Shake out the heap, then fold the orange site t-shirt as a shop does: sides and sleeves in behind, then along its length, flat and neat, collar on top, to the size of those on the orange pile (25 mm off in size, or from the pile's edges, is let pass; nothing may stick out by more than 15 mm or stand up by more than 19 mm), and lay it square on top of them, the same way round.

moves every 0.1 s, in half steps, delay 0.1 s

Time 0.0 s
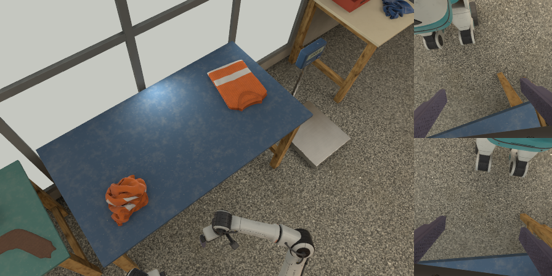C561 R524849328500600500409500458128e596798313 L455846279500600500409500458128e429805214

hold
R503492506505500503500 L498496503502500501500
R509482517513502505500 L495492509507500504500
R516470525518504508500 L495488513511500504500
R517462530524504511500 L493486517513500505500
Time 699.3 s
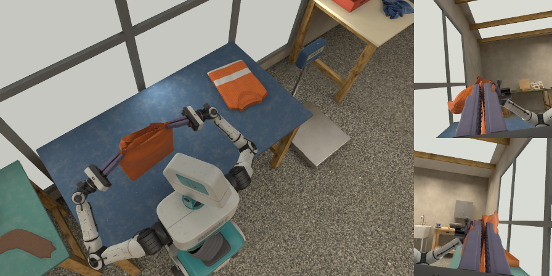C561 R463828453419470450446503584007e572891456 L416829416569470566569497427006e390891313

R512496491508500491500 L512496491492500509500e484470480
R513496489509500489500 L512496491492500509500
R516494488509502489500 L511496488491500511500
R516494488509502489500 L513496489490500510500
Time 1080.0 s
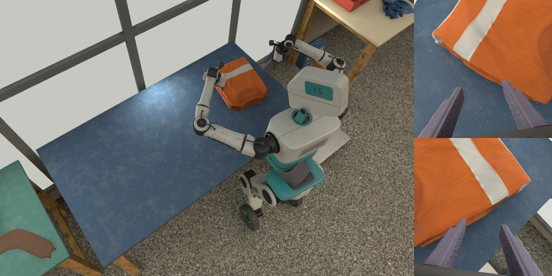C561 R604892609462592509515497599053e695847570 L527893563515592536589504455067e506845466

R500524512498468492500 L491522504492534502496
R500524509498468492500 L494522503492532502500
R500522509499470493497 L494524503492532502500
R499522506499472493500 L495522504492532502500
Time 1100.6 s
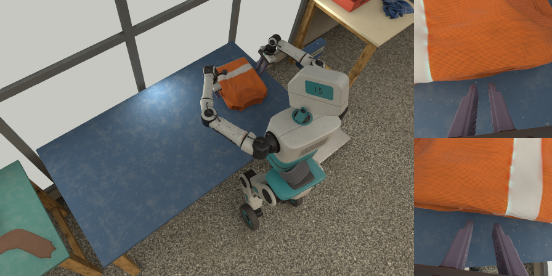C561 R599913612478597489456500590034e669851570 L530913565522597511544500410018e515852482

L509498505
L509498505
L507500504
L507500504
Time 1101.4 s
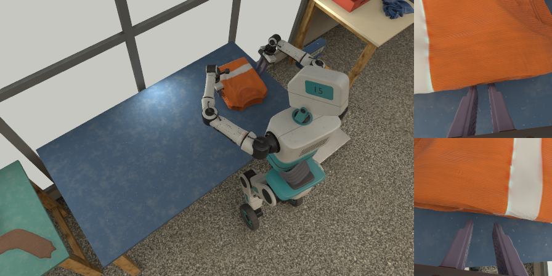C561 R599913612478597489456500590034e669851570 L534913567522597511544500410018e516851484

L509498505
L509498505
L509498505
L506498506
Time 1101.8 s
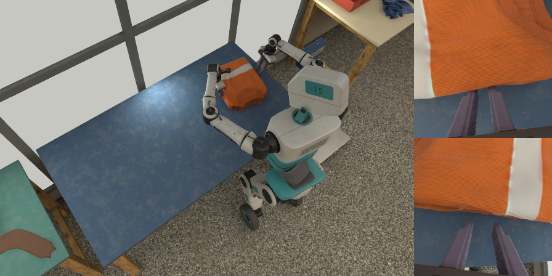C561 R599913612478597489456500590034e669851570 L536913568522597511544500410018e517851486

hold
L502500501
hold
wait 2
L497500498
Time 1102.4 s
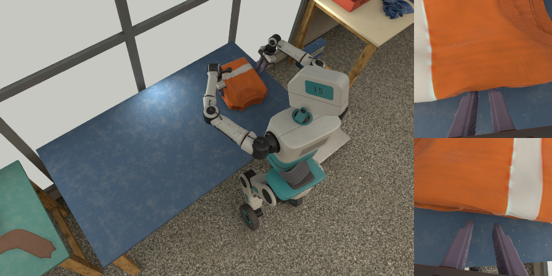C561 R599913612478597489456500590034e669851570 L536912568522597511544500410018e518851486

L491500495
L490500494
L491500495
L491500495
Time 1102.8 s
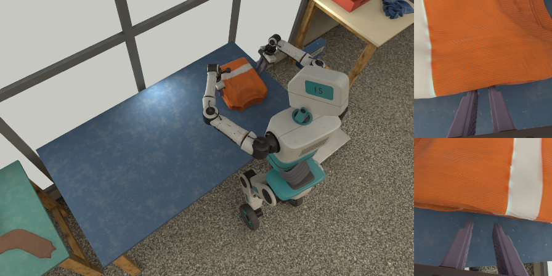C561 R599913612478597489456500590034e669851570 L535912567522597511544500410018e517851485

L490502494
L490502494
L491500495
L491500495
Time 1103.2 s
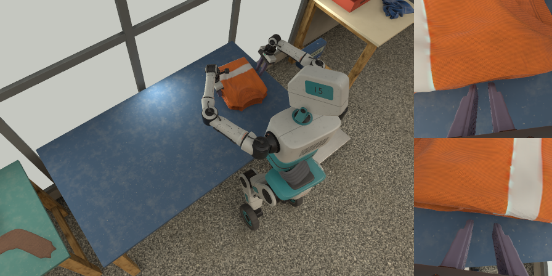C561 R599913612478597489456500590034e669851570 L532913566522597511545500410018e516851484

L490500494
L490500494
L491500495
hold
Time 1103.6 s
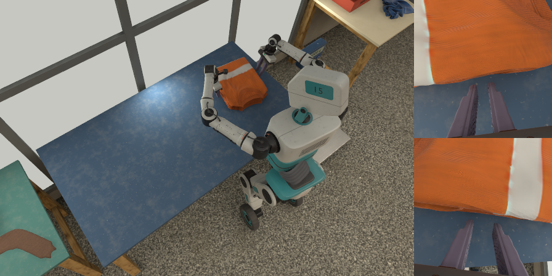C561 R599913612478597489456500590034e669851570 L530913565522597511544500410018e515851483

L498500499
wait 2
R503492499 L497492498
R506484501499500502497 L495484497501500498500
R509478500498500503500 L493480496502500497500
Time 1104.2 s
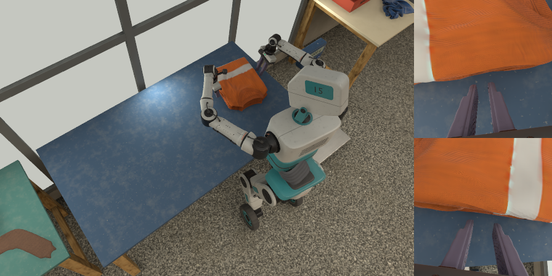C561 R599911612478597489455500590034e670851570 L529911564522597511544500410018e514851482

R510476499498500503500 L492478498502500497500
R510474499498500503500 L490474497502500497500
R510472499497500505495 L490470497502500497500
R510472499497500505500 L490470497503500495500
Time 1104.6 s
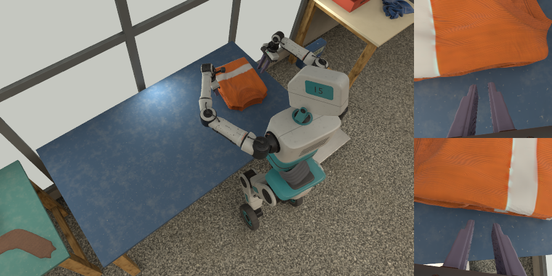C561 R601905612475596487456500590026e674849570 L527905564525596513544500410018e513849481

R510470499497500505500 L494470499504500493500
R505466498496502511500 L496468500506496490500
R504464497492506518500 L497464501509492484500
R503464495490508522500 L498464503513490482500
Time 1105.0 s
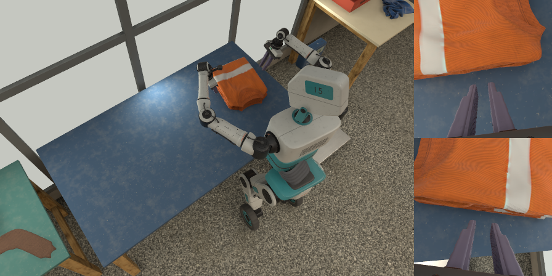C561 R603898612466593485457499590026e680848571 L526898564532593518547501412018e512848478

R500462496492508523497 L500464504513490480500
R500462496493508521500 L500462504513490480500
R502464497491508520496 L500462504513490480500
R502464497490506522500 L500464504513490480500
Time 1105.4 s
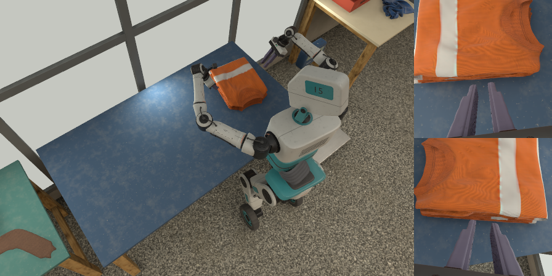C561 R603890611450585482463498593025e688849571 L526890565544585530554502416018e508849472

R499464497492508523500 L500464504513490482500
R499464497493508521500 L499464506513490482500
R502466497491506520500 L501466507513490482500
R499468497492506518500 L500468504512490484500
